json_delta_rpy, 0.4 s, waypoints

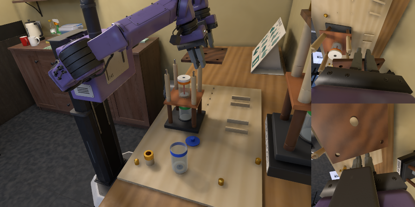R 541 -82 342, 27 11 -96, 96 -4 27, 13. L 541 93 340, 27 -11 -96, 96 3 26, 13. Base. Camera 696 -769 627, -38 76 -53, 92 39 -10

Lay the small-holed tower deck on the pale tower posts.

{"right": {"position": {"x": -81.0, "y": 0.7, "z": -16.6}, "rotation": {"roll": 0.7, "pitch": 0.6, "yaw": 0.5}}, "left": {"position": {"x": -80.7, "y": -7.1, "z": -16.5}, "rotation": {"roll": -0.6, "pitch": 0.6, "yaw": -0.3}}}
